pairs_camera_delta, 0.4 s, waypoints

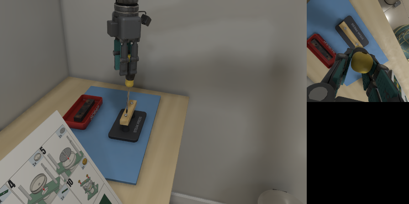R -82 -107 717, -8 85 52, 46 50 -74, 31. Base. Camera 1360, 7 -85 -53

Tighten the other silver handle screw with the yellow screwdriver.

position x=+5 y=+0 z=+1 rotation rx=+4.1 ry=-45.7 rz=-28.0 grip=-9 | base forward=+0 left=+0 turn_left=+0.0
